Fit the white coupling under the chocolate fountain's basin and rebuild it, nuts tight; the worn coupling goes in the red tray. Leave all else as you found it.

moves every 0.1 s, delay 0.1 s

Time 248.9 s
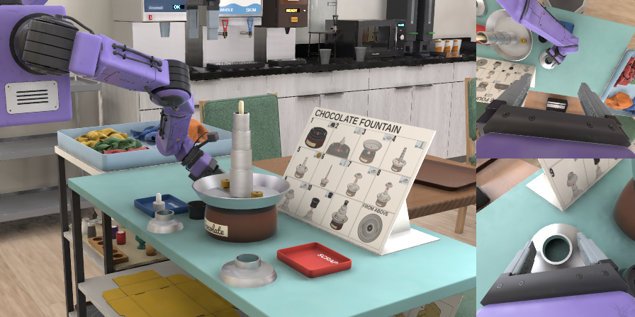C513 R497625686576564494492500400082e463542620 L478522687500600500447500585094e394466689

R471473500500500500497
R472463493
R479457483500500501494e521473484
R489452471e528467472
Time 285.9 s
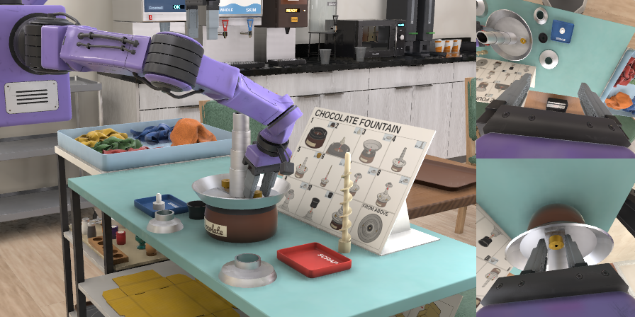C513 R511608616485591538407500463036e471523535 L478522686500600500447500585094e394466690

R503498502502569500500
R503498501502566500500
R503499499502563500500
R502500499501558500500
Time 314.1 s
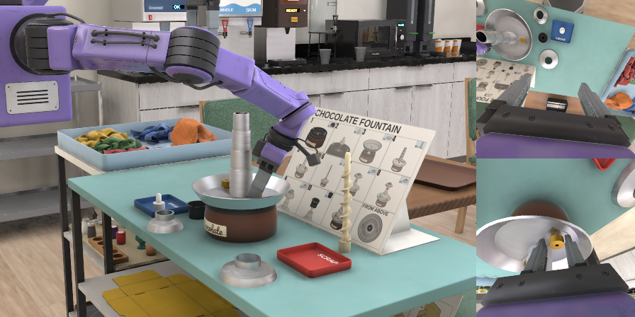C513 R510607615461591516461500408036e479522550 L478522687500600500447500585094e394466689

R501499502500574500500
R501498503501574500500
R501497503501573500500
R501498503502570500500
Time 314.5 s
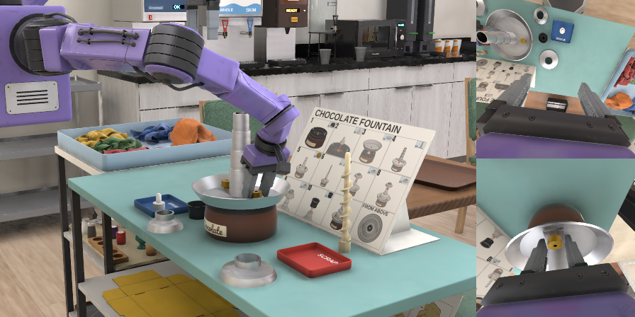C513 R511607615486591539406500466036e471520535 L478522686500600500447500585094e394466689

R502498502502566500500e483498475
R503499501502563500500
R503500499501560500500
R503500499501557500500
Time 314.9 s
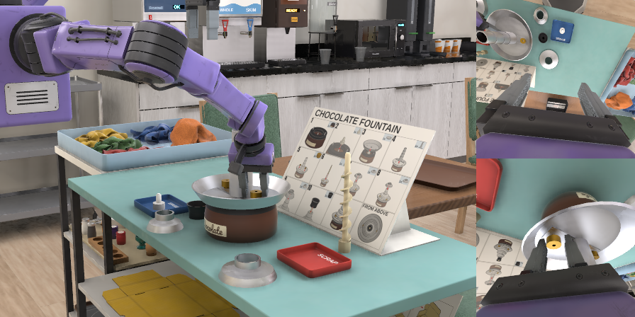C513 R511607615516591539407500537036e467519529 L478522686500600500447500585094e394466689

R501501498501551500500
R501500499501535499481
R500500499501508499500e500503499
R499499501500482500500
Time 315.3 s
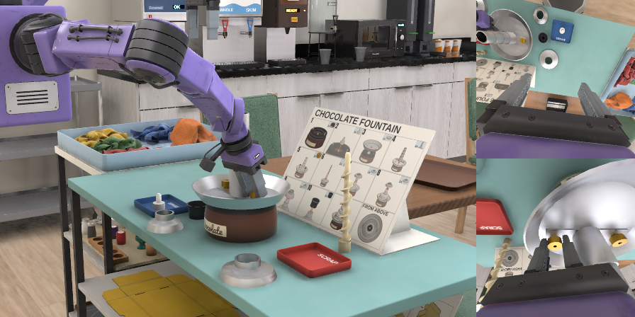C513 R512607615531590529431501573025e467519529 L478522686500600500447500585094e394466689

R498499503500463501500
R497499503500453500500
R497499503500449500500
R496499503501448500490
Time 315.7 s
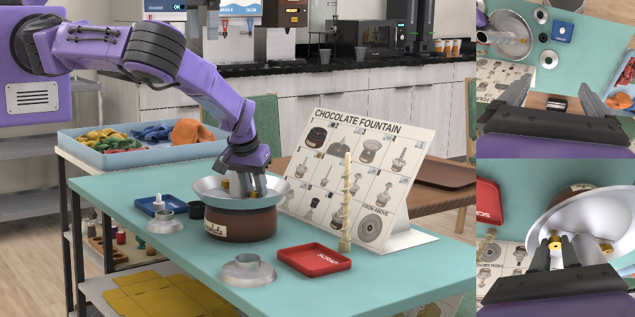C513 R512607615515591539406500535025e467519528 L478522686500600500447500585094e394466689

R496499502501448500500e510503511
R496499502501447500500e513503517
R496499502501445500500e516505523 Le500500500
R496500501501440500500e519505531
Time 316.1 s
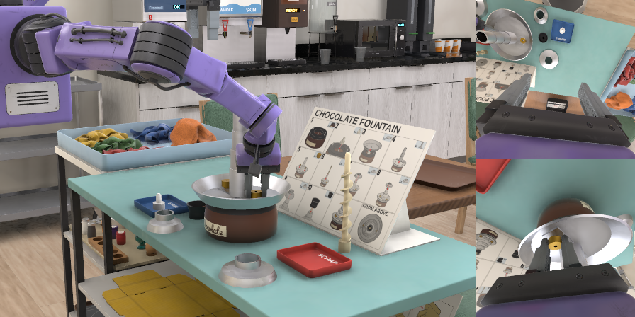C513 R511607615491591541403500477025e470520533 L478522686500600500447500585094e394467689

R496500501500435500500e522505538
R497500500500430500500e523506545
R497500500500427500500
R498500499500430501500
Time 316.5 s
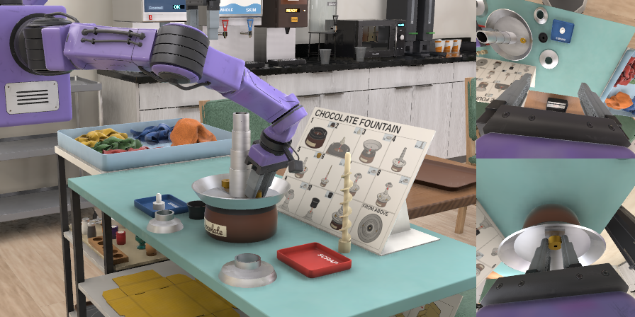C513 R511607615466591523444500417025e477521546 L478522686500600500447500585094e394466689

R498501499500439501500
R499500500500454501500
R499498500501473501500
R499497501
